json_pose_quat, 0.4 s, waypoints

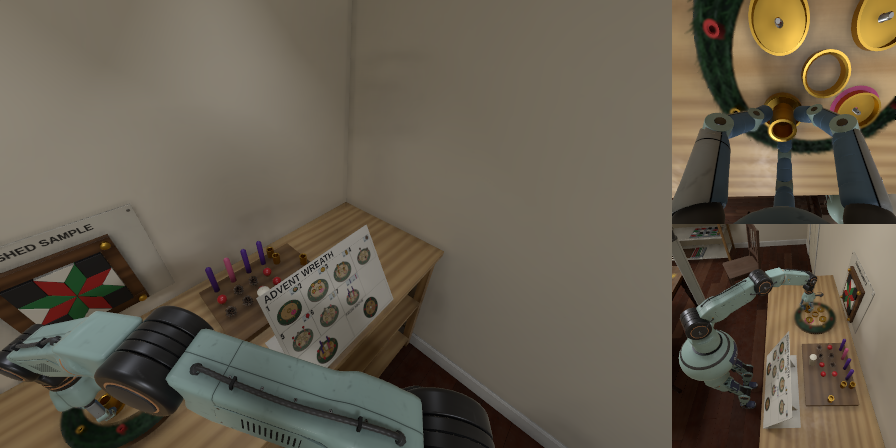R 586 368 70, 3 0 -100, -52 -86 -1, 30, tips 0 -23 146, 18 11 146, -21 13 146. Base. Camera 30 148 782, 56 -57 -60, -71 -70 0
{"arm": {"position": [0.586, 0.368, 0.070], "rotation": [0.002, -0.963, 0.269, -0.015], "gripper": 0.030, "thumb": [0.000, -0.023, 0.146], "index": [0.018, 0.011, 0.146], "middle": [-0.021, 0.013, 0.146]}, "base": [0.000, 0.000, 0.000]}

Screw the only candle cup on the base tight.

{"arm": {"position": [0.587, 0.369, 0.071], "rotation": [-0.004, -0.993, -0.120, -0.016], "gripper": 0.033, "thumb": [0.000, -0.024, 0.146], "index": [0.022, 0.012, 0.147], "middle": [-0.022, 0.014, 0.146]}}
